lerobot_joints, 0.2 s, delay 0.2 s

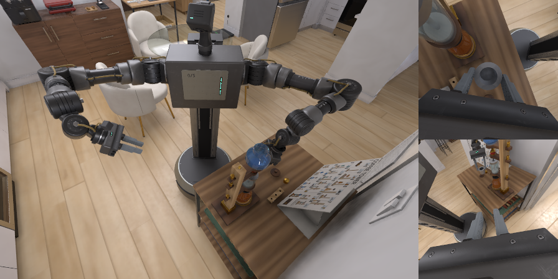R joints 110 62 -96 106 -51 48 -117, 485 -247 379, -7 80 -60, 100 8 -1, 24. L joints 103 58 -110 127 -60 7 -113, 418 273 173, 0 -34 -94, -100 2 -1, 58. Torso joints 716. Base. Camera 921 3 953, -64 2 -77, 1 100 2
{"right_j1.pos": 109.6, "right_j2.pos": 62.1, "right_j3.pos": -96.3, "right_j4.pos": 105.6, "right_j5.pos": -51.4, "right_j6.pos": 48.2, "right_j7.pos": -116.6, "right_grip.pos": 22, "left_j1.pos": 102.7, "left_j2.pos": 58.0, "left_j3.pos": -110.4, "left_j4.pos": 126.6, "left_j5.pos": -59.6, "left_j6.pos": 7.0, "left_j7.pos": -112.6, "left_grip.pos": 53, "t1.pos": 715.7, "forward.pos": 0.0, "left.pos": 0.0, "turn_left.pos": 0.0}

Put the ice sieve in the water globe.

{"right_j1.pos": 109.7, "right_j2.pos": 62.1, "right_j3.pos": -96.2, "right_j4.pos": 105.7, "right_j5.pos": -51.5, "right_j6.pos": 48.2, "right_j7.pos": -116.5, "right_grip.pos": 22, "left_j1.pos": 116.5, "left_j2.pos": 56.5, "left_j3.pos": -103.8, "left_j4.pos": 135.5, "left_j5.pos": -64.8, "left_j6.pos": 19.5, "left_j7.pos": -96.7, "left_grip.pos": 47, "t1.pos": 714.9, "forward.pos": 0.0, "left.pos": 0.0, "turn_left.pos": 0.0}
